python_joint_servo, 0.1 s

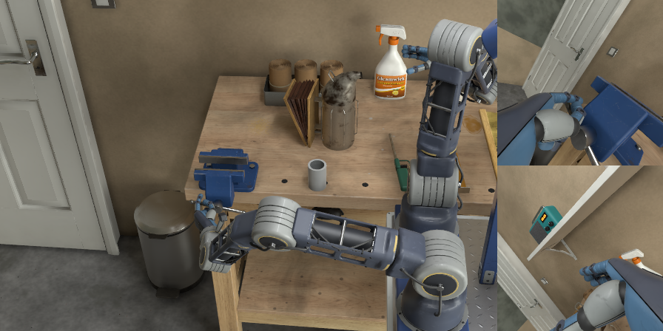R joints 92 3 -28 140 95 92 -57, 263 -466 1263, 100 8 0, 8 -99 8, 81, tips 13 -10 103, 18 89 104, 3 90 105, -11 90 102. L joints 0 71 20 80 101 55 -69, 770 -201 940, -33 -93 -14, -94 33 4, 0, tips 28 -66 80, 28 -91 102, 4 -34 54, -8 -32 49. Torso joints 578. Camera 385 1241 2328, 15 -75 -64, -99 -14 -6
right.servo_j([1.599, 0.061, -0.492, 2.447, 1.653, 1.611, -0.989])
right.gripper.move(0.081)
right.move_thumb(0.013, -0.010, 0.103)
right.move_index(0.018, 0.089, 0.104)
right.move_middle(0.003, 0.090, 0.105)
right.move_ring(-0.011, 0.090, 0.102)
left.servo_j([-0.007, 1.239, 0.357, 1.399, 1.757, 0.958, -1.202])
left.gripper.move(0.000)
left.move_thumb(0.028, -0.066, 0.080)
left.move_index(0.028, -0.091, 0.102)
left.move_middle(0.004, -0.034, 0.054)
left.move_ring(-0.008, -0.032, 0.049)
torso.move(0.578)

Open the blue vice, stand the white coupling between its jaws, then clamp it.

right.servo_j([1.600, 0.060, -0.493, 2.446, 1.652, 1.611, -0.988])
left.servo_j([-0.009, 1.272, 0.353, 1.374, 1.753, 0.962, -1.208])
left.move_index(0.025, -0.093, 0.102)
